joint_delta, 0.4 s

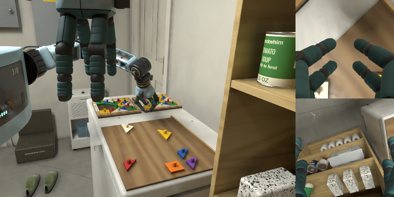R joints -17 137 46 90 136 -106 -57, 406 -267 398, 0 0 -100, 0 100 0, 112, tips 19 -66 131, 19 66 131, -19 66 131, -19 -66 131. L joints 112 62 -120 102 -107 84 16, 511 399 100, 17 39 -91, 91 -41 -1, 23, tips 19 20 131, 19 -19 131, -19 -19 131, -19 20 131. Torso joints 681. Base. Camera 473 -575 473, 4 95 -32, 100 -3 2

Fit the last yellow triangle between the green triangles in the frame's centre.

R501499500501501499501500 L410264545301553477546500t500500500i500500500m500500500r500499500 B500500500
